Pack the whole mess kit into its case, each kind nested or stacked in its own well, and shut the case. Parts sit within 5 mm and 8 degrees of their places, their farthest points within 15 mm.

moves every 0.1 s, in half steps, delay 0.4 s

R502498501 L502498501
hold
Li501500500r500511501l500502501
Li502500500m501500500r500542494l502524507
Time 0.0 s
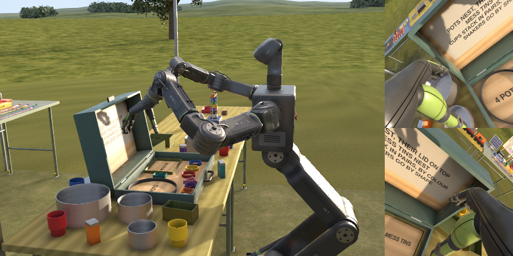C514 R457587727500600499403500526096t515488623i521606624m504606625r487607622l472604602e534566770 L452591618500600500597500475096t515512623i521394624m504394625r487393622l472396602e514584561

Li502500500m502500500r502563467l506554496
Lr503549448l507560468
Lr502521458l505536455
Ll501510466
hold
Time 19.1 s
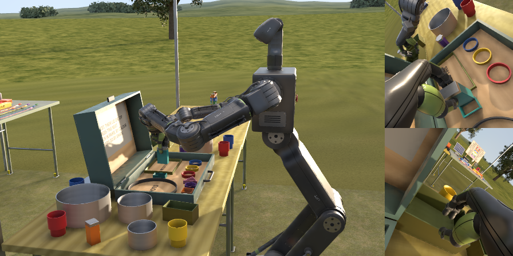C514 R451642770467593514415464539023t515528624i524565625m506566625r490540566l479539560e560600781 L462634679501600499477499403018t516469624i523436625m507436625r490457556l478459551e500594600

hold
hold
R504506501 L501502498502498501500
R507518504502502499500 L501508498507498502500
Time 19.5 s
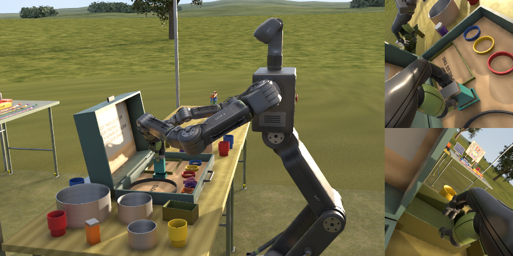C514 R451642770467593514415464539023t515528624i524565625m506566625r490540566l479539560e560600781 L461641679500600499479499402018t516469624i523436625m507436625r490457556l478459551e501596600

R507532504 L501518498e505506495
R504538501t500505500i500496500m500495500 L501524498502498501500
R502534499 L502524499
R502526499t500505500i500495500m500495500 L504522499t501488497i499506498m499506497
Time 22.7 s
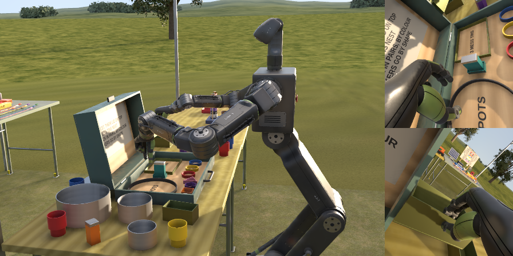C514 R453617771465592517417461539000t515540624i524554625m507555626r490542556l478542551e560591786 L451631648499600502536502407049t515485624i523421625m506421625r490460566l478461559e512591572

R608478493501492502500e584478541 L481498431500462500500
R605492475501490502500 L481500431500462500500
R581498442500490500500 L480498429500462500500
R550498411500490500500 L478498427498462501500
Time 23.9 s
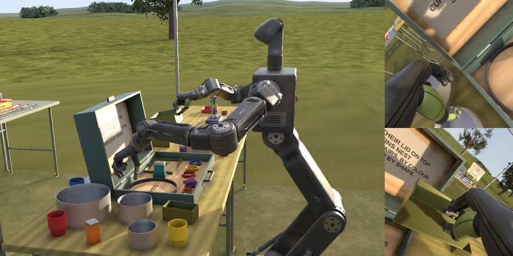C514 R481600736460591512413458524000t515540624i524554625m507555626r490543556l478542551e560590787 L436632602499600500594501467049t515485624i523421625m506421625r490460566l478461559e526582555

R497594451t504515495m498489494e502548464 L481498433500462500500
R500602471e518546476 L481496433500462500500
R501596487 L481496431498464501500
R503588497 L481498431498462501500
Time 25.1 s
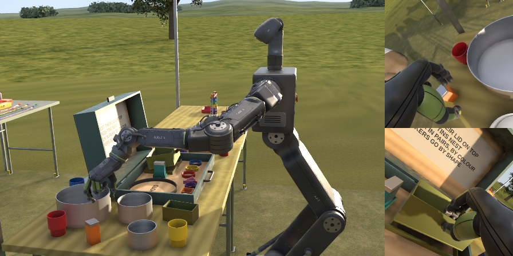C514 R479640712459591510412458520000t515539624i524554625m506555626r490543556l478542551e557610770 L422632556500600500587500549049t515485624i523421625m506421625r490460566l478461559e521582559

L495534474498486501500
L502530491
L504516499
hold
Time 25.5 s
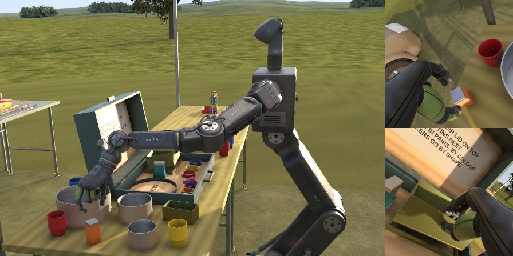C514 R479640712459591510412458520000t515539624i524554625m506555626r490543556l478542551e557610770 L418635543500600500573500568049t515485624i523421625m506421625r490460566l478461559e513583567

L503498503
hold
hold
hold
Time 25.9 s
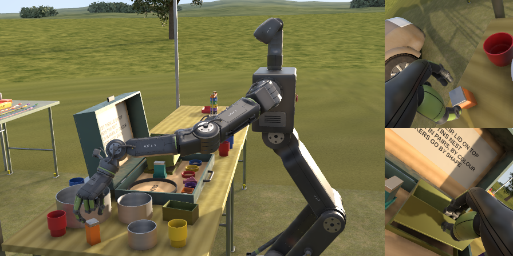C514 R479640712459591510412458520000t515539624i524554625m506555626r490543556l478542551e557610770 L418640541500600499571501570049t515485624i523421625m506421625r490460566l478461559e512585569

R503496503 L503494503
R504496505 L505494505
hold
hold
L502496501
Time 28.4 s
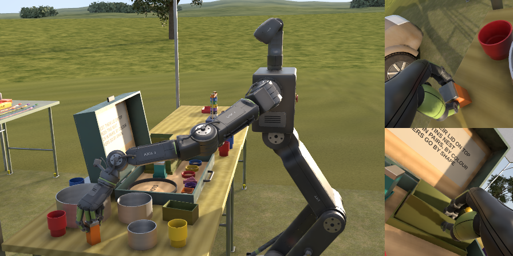C514 R479650712445581519423441524000t515539624i524554625m507555626r490543556l478542551e561617765 L418649542501600500571500570029t515476624i523432625m507431625r490460563l479461556e511588572

Rt500491500i499508499m499508499r500498504l500498504 Lt501483496r500499497l500499498
Rt500495500i499505499m499504499l501497504
Rt500499500i499501500m499500500r500499506l501499505
L503490503r500499498l500499499
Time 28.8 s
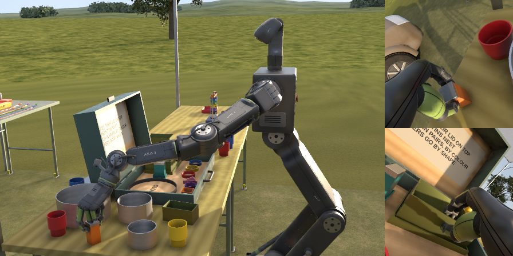C514 R479650712445581520423441524010t515535624i525559626m508560626r490543556l478542551e561617764 L418649542501600500571500570029t515476624i523432625m506432625r490460560l479460554e510588572

Rr500500504l500500502 L502476501
Ri500499500l500500502 L505458503
Rr500500502 L507436504500502500500r499499499l500499499e511474472
R502490501l501500502 L514418513500504500500
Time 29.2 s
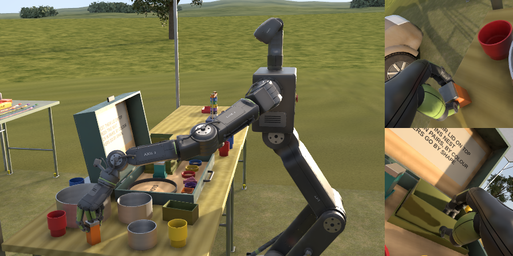C514 R479651712445581520423441524019t515530624i524564625m507564625r490541563l478539557e561617764 L418649542501600500571500570029t515476624i523432625m506432625r490459557l478459552e511588572

R502476501 L524408527500508500500
R508458506499496498500t500489500i500512500m500511500 L537414544500514500500
R519440516499492496500t500477500i500523500m500523500 L549428557500518500500
R532440533500486492500t500474500i500526500m500524500e515458560 L557440569500522500500
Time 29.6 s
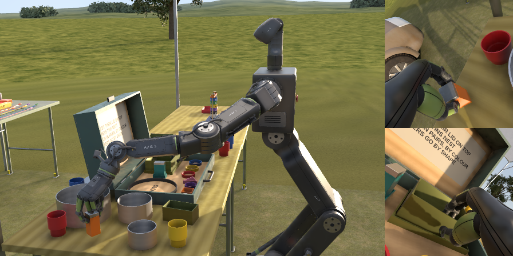C514 R479650712445581520423441524018t515530624i524563625m506563625r490541565l478539559e561617764 L419637543500600500572500569029t515476624i523432625m506432625r490458556l478458551e514583566

R551464550500476485500m500517500e539442587 L563450576502524499500
R565484561499468482500 L563456578502524499500
R570494564498466480500 L563458578502524499500
R567492562498466480500 L565458577502524499500
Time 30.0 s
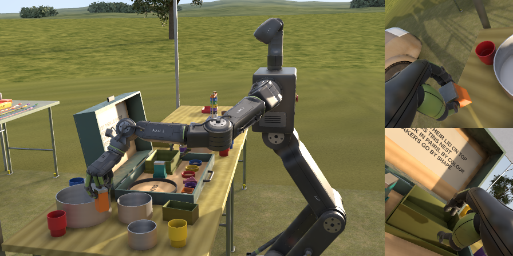C514 R482640715446583516420444520059t515510624i524585626m507584625r490541566l479539559e562612772 L428622554500600499580501559029t515476624i523432625m506432625r490457556l478458551e524578555

R564494559501466481500 L563460578502524499500
R559494554501466483500 L560462573501524498500
R556496551501464483500 L554464566501522498500
R553496548502464485500 L544470554500518500500
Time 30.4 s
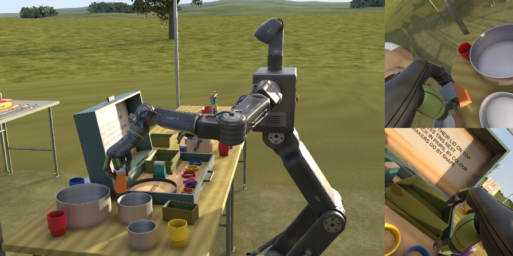C514 R497638727457590504410457500075t515502624i524592626m507592625r490541566l479539559e578596792 L441613570500600499589501545029t515476624i523432625m506432625r490457556l478458551e533571548

R547496543504464486500 L532478539500512500500
R541494536505464488500 L519484524502506499500
R536494532506466492500 L509492510502504499500
R530494527505468495500 Lt500483496r500499500
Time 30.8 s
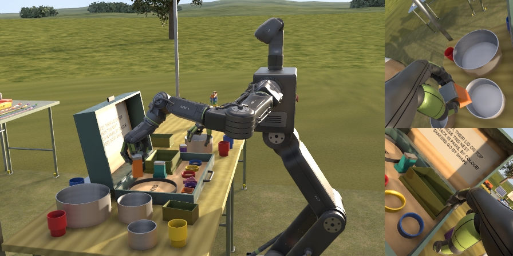C514 R509637738468595496409468475075t515501624i524592626m507592625r490541566l479539559e596578801 L453606584500600499595500530029t515476624i523432625m506432625r490457556l478458551e537567546

R525496522505470495500
R522496519505472495500
R522496519507472494500
R524496520507468494500
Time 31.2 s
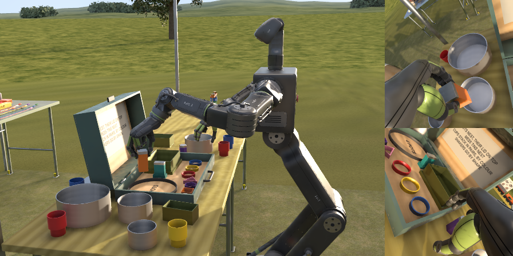C514 R517636745476597492416476452075t515501624i524592626m507592625r490541566l479539559e605567803 L455605587500600500596500527028t515476624i523432625m506432625r490457556l478458551e538566545

R526496520505466495500
R529494521505464496500
R531494522507462496500
R529494523507462494500
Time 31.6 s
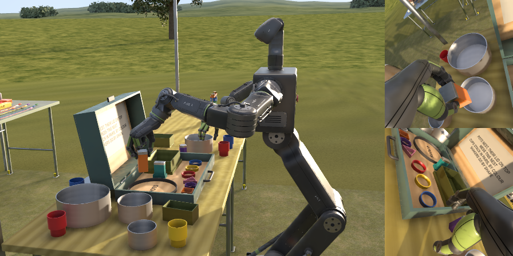C514 R523636749483598492429482432075t515501624i524592626m507592625r490541566l479539559e608564802 L455605587500600500596500527028t515476624i523432625m506432625r490457556l478458551e538566545

R530494525507462494500
R530496525509462493500
R530496525509462493500
R529496523507462494500
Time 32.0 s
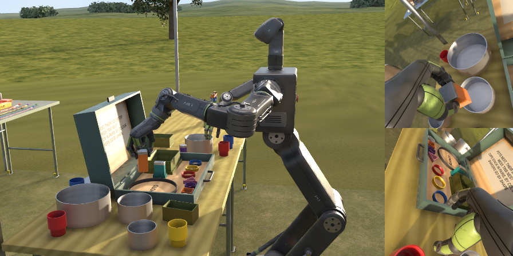C514 R528635754488599492447487416075t515501624i524592626m507592625r490541566l479539559e610563802 L455605587500600500596500527028t515476624i523432625m506432625r490457556l478458551e538566545

R529496523507462494500
R530496525509462493500
R528496525509464493500
R525510522507468496500
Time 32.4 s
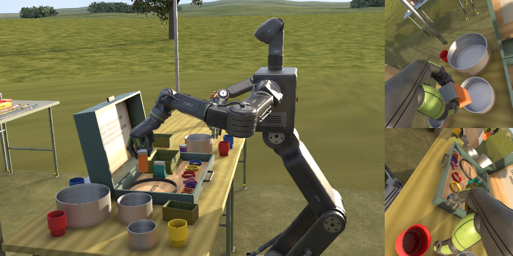C514 R535634759494600494472493404075t515501624i524592626m507592625r490541566l479539559e609563802 L455605587500600500596500527028t515476624i523432625m506432625r490457556l478458551e538566545

R521526517505474496500
R515536508503484497500e480502503
R507534502
R500520500
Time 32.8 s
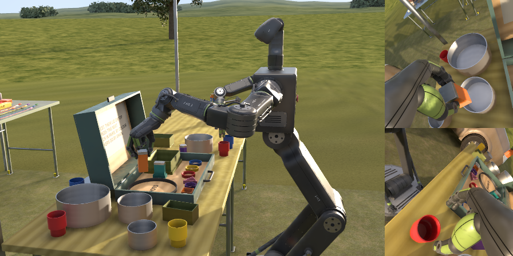C514 R540634764499600499499499400075t515501624i524592626m507592625r490541566l479539559e606563803 L455605587500600500596500527028t515476624i523432625m506432625r490457556l478458551e538566545

R502506499
hold
hold
R502498499
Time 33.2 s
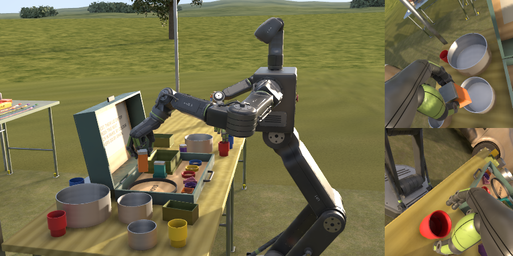C514 R542641765500600500506500400075t515501624i524592626m507592625r490541566l479539559e603564803 L455605587500600500596500527028t515476624i523432625m506432625r490457556l478458551e538566545

hold
R501500498 L500498500
hold
L502498499
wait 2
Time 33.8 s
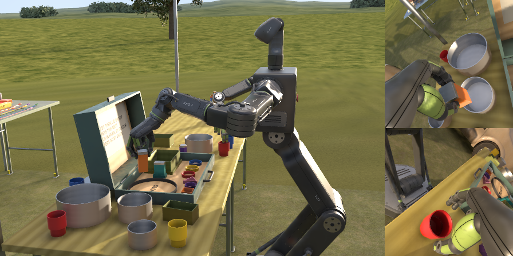C514 R542641765500600500506500400075t515501624i524592626m507592625r490541566l479539559e603564803 L455605587500600500596500527028t515476624i523432625m506432625r490457556l478458551e538566545

L502498499
R502502499
R502512499
R502522499
R501532502
R502534501t500512500i500489500m500488500
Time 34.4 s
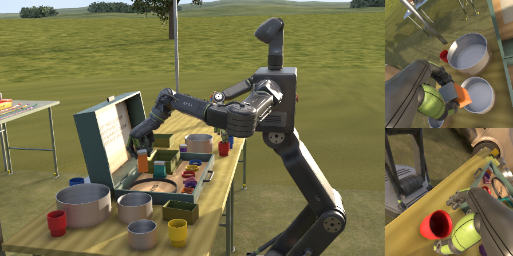C514 R542641765500600500506500400075t515501624i524592626m507592625r490541566l479539559e603564803 L455605587500600500596500527028t515476624i523432625m506432625r490457556l478458551e538566545

R502528499
R502516501t500503500i499500500m500500499
R502506501500502500500t500507500i500499500m500499499r500500499l500500499
Rt500513499i499495500m500495499r500500497l500500497
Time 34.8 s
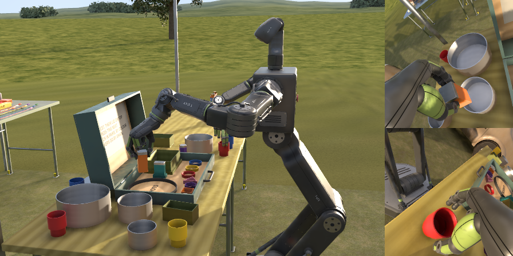C514 R542648765500600500506500400070t515504624i524589626m507589626r490541566l479539559e601566803 L455605587500600500596500527028t515476624i523432625m506432625r490457556l478458551e538566545

Rt501517498i500491499m500491499l501500497
Rr500500497
Rt501516498i499491499m500491499r500500497l501501498
Rl500500498
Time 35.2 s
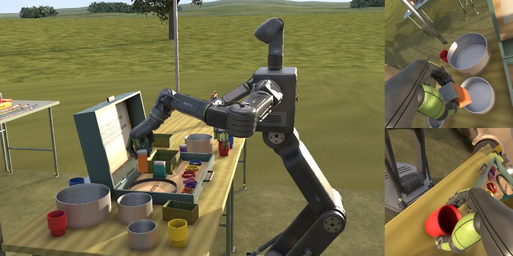C514 R542650765501600500505500400056t515513624i524584626m507584625r490541564l479539558e600566803 L455605587500600500596500527028t515476624i523432625m506432625r490457556l478458551e538566545

Rr500500497l500500498
Rl500500498
Rr500501497l500501498
R502490499
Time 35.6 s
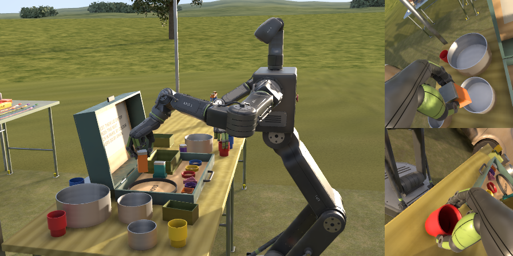C514 R542650765501600500505500400055t515513624i524583625m507583625r490540561l479540555e600566803 L455605587500600500596500527028t515476624i523432625m506432625r490457556l478458551e538566545

R500476500
R499456496r500501498l500501499
R498434492500502500500
R490424478500508500500
R475424455500516500500
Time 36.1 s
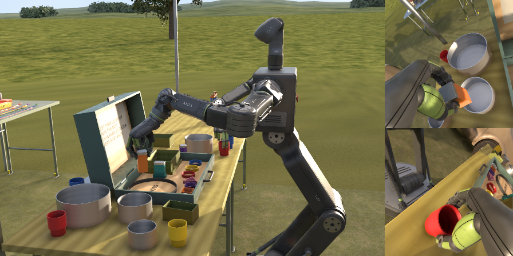C514 R542648765501600500505500400055t515513624i523583625m507583625r490541558l478540552e601566803 L455605587500600500596500527028t515476624i523432625m506432625r490457556l478458551e538566545

R463440434500524500500
R454466417500530500500e459496503
R449484408500534500500
R449494406500534500500
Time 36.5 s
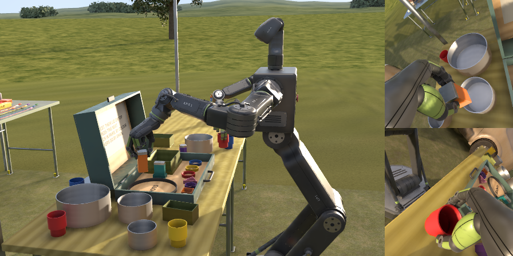C514 R539633760500600500499500400055t515513624i523583625m507583625r490542556l478541551e603563803 L455605587500600500596500527028t515476624i523432625m506432625r490457556l478458551e537566545

R449498406498534501500
R449498406498536501500
R449498406499536502500e410498482
R449498406499534502500
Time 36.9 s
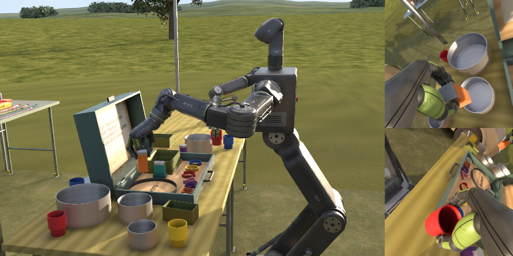C514 R528629742501600501476501403055t515513624i523583625m507583625r490542556l478541551e592563803 L455605587500600500596500527028t515476624i523432625m506432625r490457556l478458551e537566545

R448500409501534502500
R449500406500536500500
R449498406498536501500
R447498407499536502500
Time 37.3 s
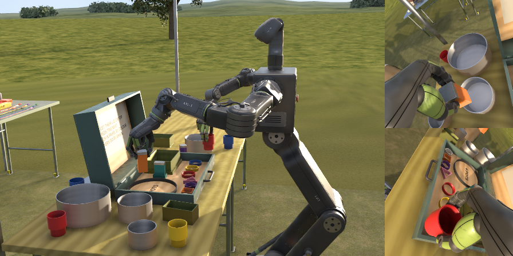C514 R516629722501600501452501412055t515513624i523583625m507583625r490542556l478541551e573564799 L455605587500600500596500527028t515476624i523432625m506432625r490457556l478458551e538566545

R448502409501536502500 Lt502483496m500508498
R448506409501534502500e410530415
R456520423498530501500e430532420
R469542442498522501500
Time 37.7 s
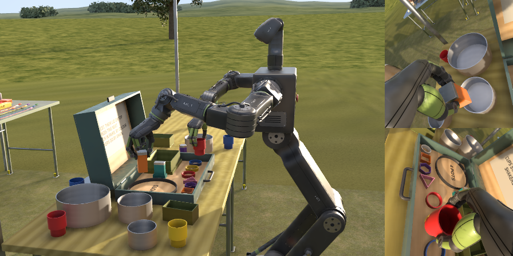C514 R504629702501600501431501427055t515513624i523583625m507583625r490542556l478541551e551568788 L455605587500600500596500527028t515476624i523432625m506432625r490457556l478458551e538566545

R483552469501514502500
R495546489
R502528499
hold
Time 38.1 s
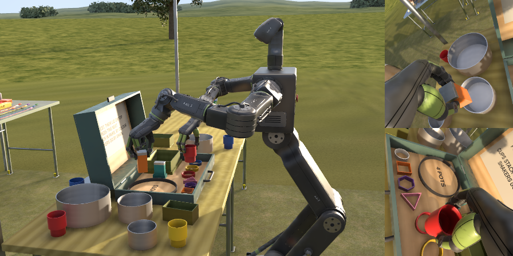C514 R494634685501600500417501444055t515513624i523583625m507583625r490542556l478541551e536575772 L454605587500600500596500527028t515475624i523432625m506432626r490457556l478458551e538566545

R502500501
hold
hold
hold
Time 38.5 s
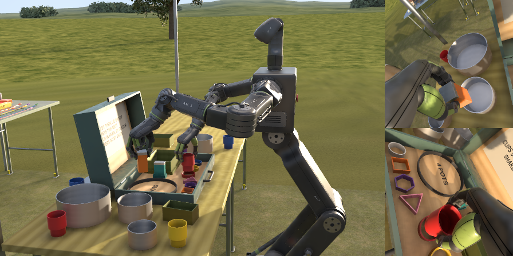C514 R494641683500600501416501446055t515513624i523583625m507583625r490542556l478541551e536580769 L455605587500600500596500527028t515475624i523432625m506432626r490457556l478458551e538566545

hold
R503498503
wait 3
R505504503501502502500
R505514505503502503500
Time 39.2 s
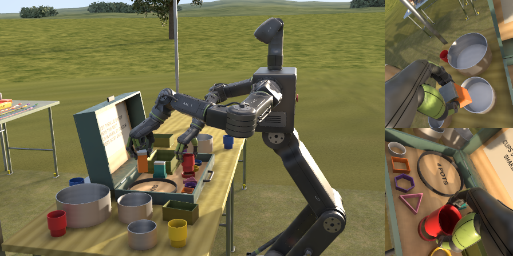C514 R494641684500600501416501446055t515513624i523583625m507583625r490542556l478541551e536581769 L455605587500600500596500527028t515475624i523432625m506432626r490457556l478458551e538566545

R505522503
R502524501
R502524501
R502520501t500512499i500494500m500493499r500501500
R502510501t500504500i500498500m500498500
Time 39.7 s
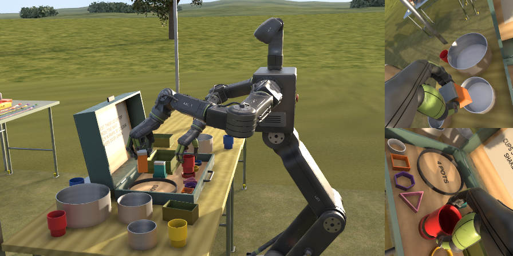C514 R494644684499600503415501447055t515513624i523583625m507583625r490542556l478541551e536583769 L455605587500600500596500527028t515475624i523432625m506432626r490457556l478458551e538566545

Rt500499500i500501500m500501500r500499500
Rt500497500i500503500m500503500r500499500
Rt500495500i500505500m500505500
Rt500492500i500506500m500507500r500500503l500499501
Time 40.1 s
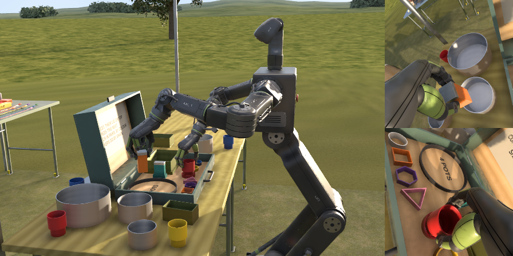C514 R494648684499600503415500447056t515513624i524583625m507583625r490543556l478541551e537585768 L455605587500600500596500527028t515475624i523432625m506432626r490457556l478458551e538566545

Rt500494500i500503500m500503500r500499504l501498506
Rt500497500r500499507
Ri500499500l500499503
Rr500500504l500500502
Rl500500502
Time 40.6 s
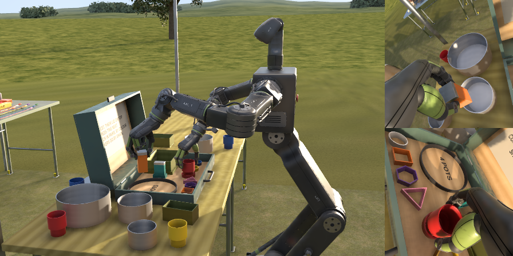C514 R494648684499600503415500447070t515505624i524590625m507590625r490541559l478540554e537585768 L455605587500600500596500527028t515475624i523432625m506432626r490457556l478458551e538566545

Rr500500502
R502496501
R502484501l500500501e494486500
R503466503e493474504
R502440508e495464512
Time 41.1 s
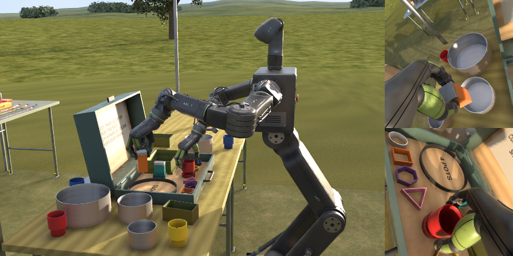C514 R494648684499600503415500447070t515504624i524589625m507589625r490541565l478539559e537585768 L455605587500600500596500527028t515475624i523432625m506432626r490457556l478458551e538566545

R503424520500504500500e499454519
R508426550500510500500
R509438578498516501500
R511456599498518499500
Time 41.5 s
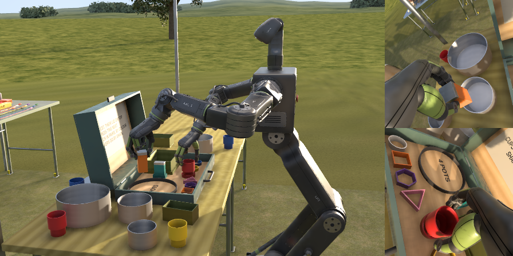C514 R494641685499600502415500447070t515504624i524589625m507589625r490540566l478539560e536581770 L455605587500600500596500527028t515475624i523432625m506432626r490457556l478458551e538566545

R513470606499520498500
R514476610499522498500e577472566
R512478609500522500500e578472557
R512478609500520500500e582476550
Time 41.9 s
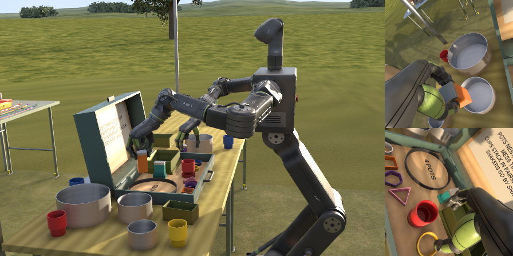C514 R496628699499600502410500455070t515504624i524589625m507589625r490540566l478539560e545572782 L455605587500600500596500527028t515475624i523432625m506432626r490457556l478458551e538566545

R514478608499520498500e585482543
R512476611499522498500e588478540
R514478608499522498500
R511480601500520500500
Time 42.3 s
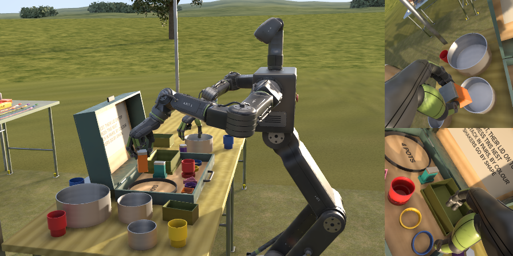C514 R498624722500600501405500470070t515504624i524589625m507589625r490540566l478539560e562567794 L455605587500600500596500527028t515475624i523432625m506432626r490457556l478458551e538566545

R510482587500516500500
R508486566500512500500
R506490544500510500500
R504494522 Lt500483496
